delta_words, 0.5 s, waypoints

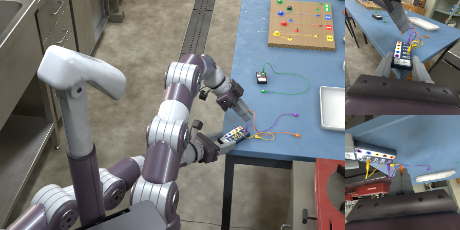R 221 1157 1361, 64 75 -18, 27 0 96, 5. L 146 1200 1289, 76 25 60, 62 0 -78, 49. Camera 1216, -1 65 76, 100 2 0

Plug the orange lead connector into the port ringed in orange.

R left 19 down 11 near 16 tipaway 0 close 5 L left 2 down 24 near 3 tipnear 2 tipleft 2 close 10
